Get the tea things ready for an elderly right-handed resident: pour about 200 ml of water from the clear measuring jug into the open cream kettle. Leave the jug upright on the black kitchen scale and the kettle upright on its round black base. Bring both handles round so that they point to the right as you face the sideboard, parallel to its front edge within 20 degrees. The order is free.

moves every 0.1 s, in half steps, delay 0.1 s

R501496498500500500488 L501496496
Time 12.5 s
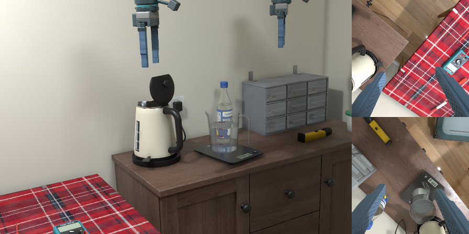C514 R597546653500600500471500404080e612483633 L483546569500600500471500404080e505483556

R495496496 L503496491
R484496490501502503500 L507496481
R464496483502506505500 L509496463500496500500
R439496476502508505500 L514496439500494500500
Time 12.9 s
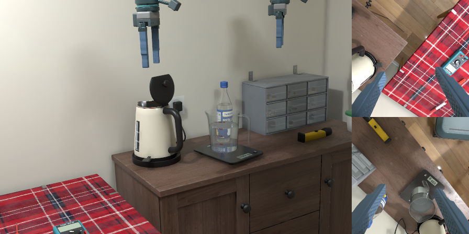C514 R594546652499600500470500405076e611483633 L484546567500600500471500404080e506483555

R417496470502510507500 L518496419500494500500
R403496467503512510500 L521496408500494500500
R398496465505514510500 L522496404500494500500
R396494465505514510500 L522496404500492500500
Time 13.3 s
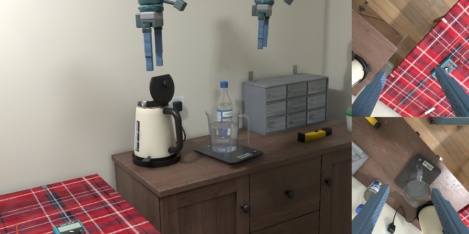C514 R576546646494600503462500407068e599483628 L488546550500600500476500403080e510483541

R398494465505514510500 L520496414500494500500
R395494466504514512500 L518496428500494500500
R394494468504514512500 L512496449
R396494469505514510500 L507496469500498500500
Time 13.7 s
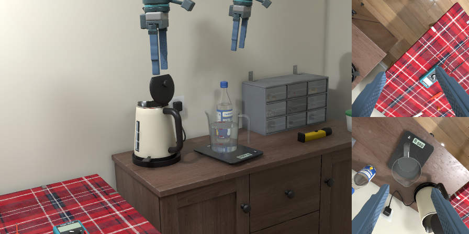C514 R553545639487599507452500412068e583483621 L491546533500600500481500402080e515483525

R396492469505514510500 L504496482
R396492471505516510500
R398492472507516511500
R396490471507514509500
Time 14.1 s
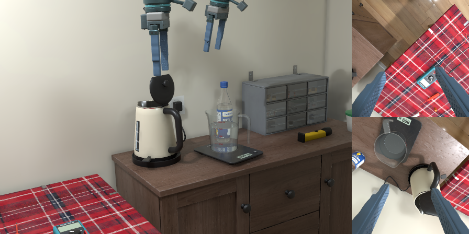C514 R530544633482598513443500418068e566483614 L492546530500600500481500402080e516483521

R398490472507514509500 L503496499
R401490475507514509500
R413490477505512508500
R428490482505510508500
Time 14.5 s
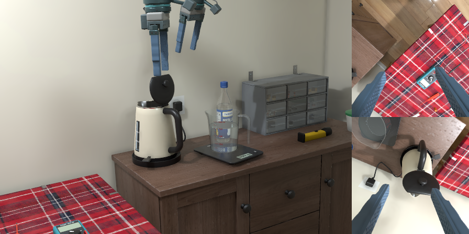C514 R508543627478595520434501425068e547483606 L492546530500600500481500402080e516483521

R448492485504508506500
R469492491503506503500
R485494495
hold
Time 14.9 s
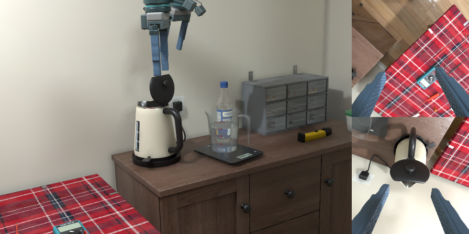C514 R498542625476594524430501428068e537483602 L492546530500600500481500402080e516483521

R503496499499500502500
R503496499
hold
hold
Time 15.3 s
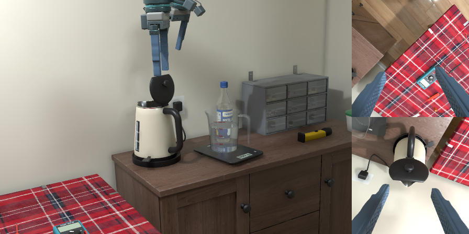C514 R497542625475594524430500428068e537483601 L492546530500600500481500402080e516483521

hold
R504496499
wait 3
L503498499
R503502499 L503502499
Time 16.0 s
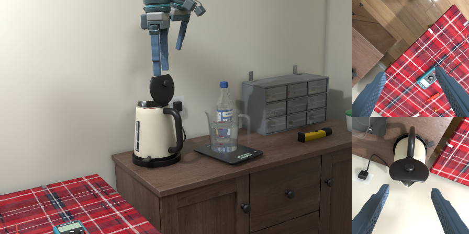C514 R498542625475594524430500428068e537483601 L492546530500600500481500402080e516483521

R503512499e498516499 L503512499e497516501
R503522499e498526499 L503522499e497526501
R503532499e497534501 L503532499e497534501
R503540499e497542501 L503540499e497542501
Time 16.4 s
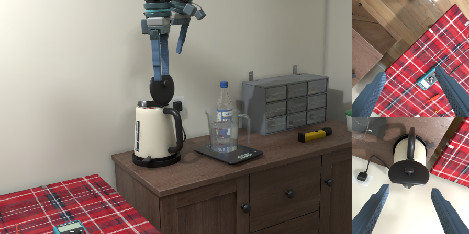C514 R498546625475594524430500428068e537486601 L492550530500600500481500402080e516486521

R503548499e494544504 L502548501e497544501
R501556498e491546507 L500556500e497546501
R500554500e492544505 L501556498e497544501
R502550501e497544503 L503552499e498544499
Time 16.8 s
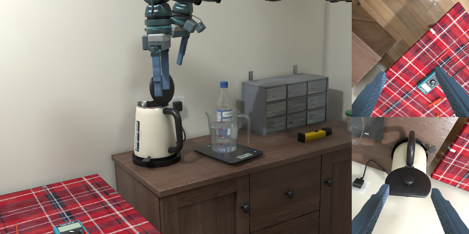C514 R498556625477594523430500428068e536495602 L492560530500600500481500402080e516495521

R503552499e497544501 L503554499e500544500
R503552499e497544501 L503554499e499544502
R501552498e497544501 L503554499e497544501
R503550499e498544499 L503554499e497544501
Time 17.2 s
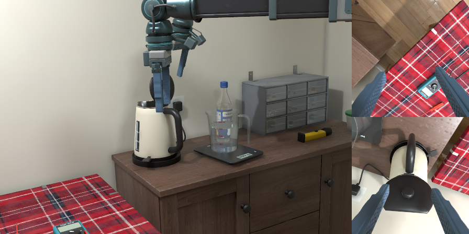C514 R498566625477595523430500428068e536505602 L492570530500600500481500402080e516505521

R503550499e498544499 L503554499e497544501
R503554499e497544501 L503556499e497544501
R501552498e495544502 L501556498e497544501
R503550499e497544501 L500554500e497544501
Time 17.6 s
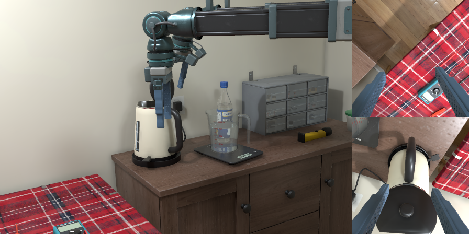C514 R498576625477595523430500428068e536515602 L492580530500600500481500402080e516515521

R503552499e497544501 L503554499e497544501
R503552499e497544503 L503556499e499544502
R500550500e497544501 L503554499e497544501
R502552501e497544501 L500554500e497544501
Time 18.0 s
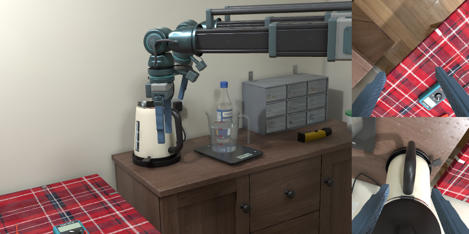C514 R498586625476594523430500428068e536525602 L492590530500600500481500402080e516525521

R503552499e497544501 L502554501e497544501
R503552499e497544501 L503554499e497544501
R501546498e499544497 L503550499e500544500
R501538498e504544495 L501540498e497544501
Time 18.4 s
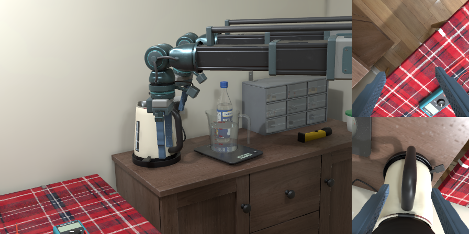C514 R498596625476594523430500428068e536535602 L492600530500600500481500402080e516535521

R503526499e503532497 L501528498e497532501
R503510499e500516500 L503512499e497516501
hold
hold
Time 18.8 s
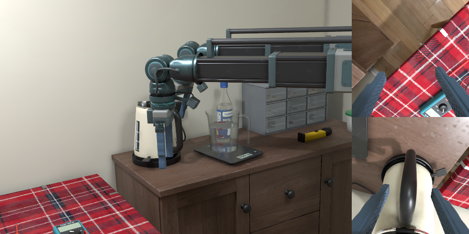C514 R498602625475594524430500428068e537542601 L492605530500600500481500402080e516542521

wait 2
R502496501500500500460
R502496501500500500460
R503496499500500500460
hold
R503496499500500500460
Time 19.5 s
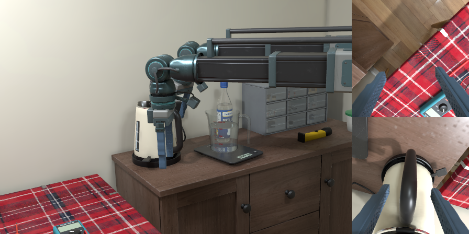C514 R498601625475594524430500428060e537542602 L492605530500600500481500402080e516542521

R501496498500500500460
R500496500500500500469
R501496498
hold
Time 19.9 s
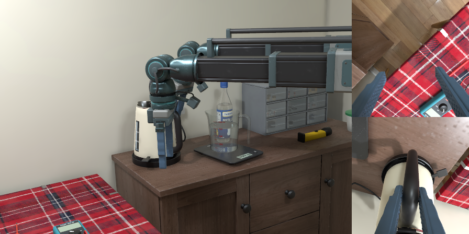C514 R498601625475594524430500428024e537542601 L492605530500600500481500402080e516542521

hold
R502496501500498500500
R505496504500494500500
R510496508500486500500
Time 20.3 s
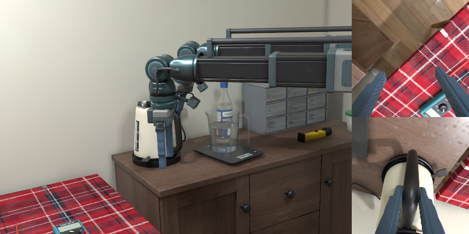C514 R498601625475594524430500428024e537542601 L492605530500600500481500402080e516542521

R514496514500478500500
R519496519500472500500
R519496524500466500500
R520496526500462500500
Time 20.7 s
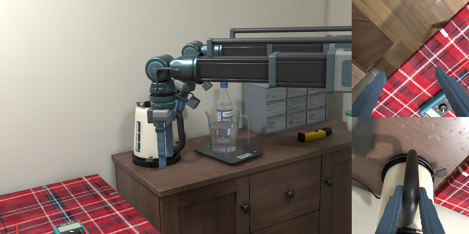C514 R500601628472594520442500419024e541542606 L492605530500600500481500402080e516542521

R520496528502462501500
R516496531503464499500
R514496533503464499500
R511496534502462501500
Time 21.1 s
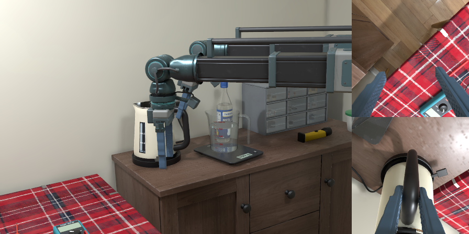C514 R504601634467594511467500405024e547542616 L492605530500600500481500402080e516542521

R511496534502462501500
R507496534502464501500
R505496534503464499500
R500496534503464499500
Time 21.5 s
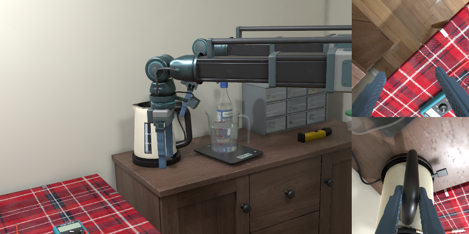C514 R506601641465594501496500400024e549542627 L492605530500600500481500402080e516542521

R499496533502462501500
R497496533502462501500
R495496532502464501500
R494496530502468501500
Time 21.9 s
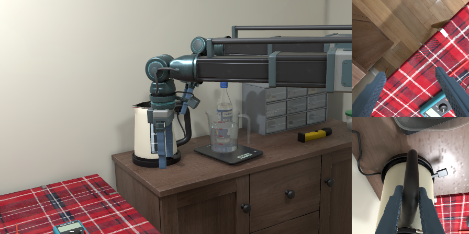C514 R505601648467594491525500403024e547542639 L492605530500600500481500402080e516542521

R493496525500474500500
R494496517500482500500
R497496509502488501500
R499496504502492501500
